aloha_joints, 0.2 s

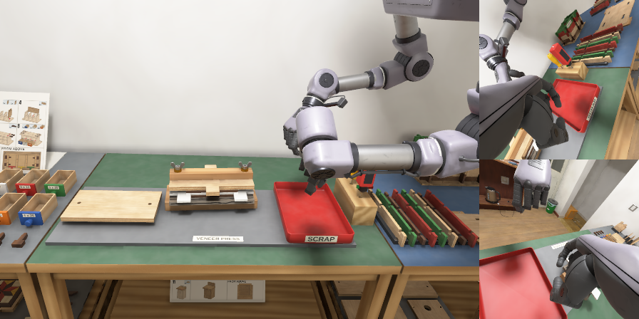R joints -36 10 116 -143 54 140, 221 -117 1050, -10 10 -99, 82 57 -3, 9, tips 16 29 108, 22 63 110, 5 43 74, -11 40 66, -27 38 60. L joints -16 3 103 -140 101 58, 235 91 1051, 10 -9 -99, 54 84 -2, 9, tips 16 -29 108, 22 -63 109, 5 -43 74, -11 -40 66, -27 -38 60. Torso joints 770. Base. Camera 468 790 1467, -6 -90 -44, -100 4 5
[-0.275, 0.053, 1.792, -2.451, 1.765, 1.018, 0.10, 0.016, -0.029, 0.108, 0.022, -0.063, 0.109, 0.005, -0.043, 0.074, -0.011, -0.040, 0.066, -0.027, -0.038, 0.060, -0.632, 0.170, 2.023, -2.502, 0.943, 2.451, 0.10, 0.016, 0.029, 0.108, 0.022, 0.063, 0.110, 0.005, 0.043, 0.074, -0.011, 0.040, 0.066, -0.027, 0.038, 0.060, 0.770, 0.000, 0.000, 0.000]

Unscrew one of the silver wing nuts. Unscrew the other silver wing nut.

[-0.273, 0.055, 1.791, -2.450, 1.765, 1.019, 0.10, 0.015, -0.029, 0.108, 0.022, -0.064, 0.109, 0.005, -0.043, 0.074, -0.011, -0.040, 0.066, -0.027, -0.038, 0.060, -0.630, 0.167, 2.022, -2.503, 0.944, 2.450, 0.10, 0.015, 0.029, 0.109, 0.022, 0.063, 0.110, 0.005, 0.043, 0.074, -0.011, 0.040, 0.066, -0.027, 0.037, 0.060, 0.770, 0.003, 0.003, -0.012]
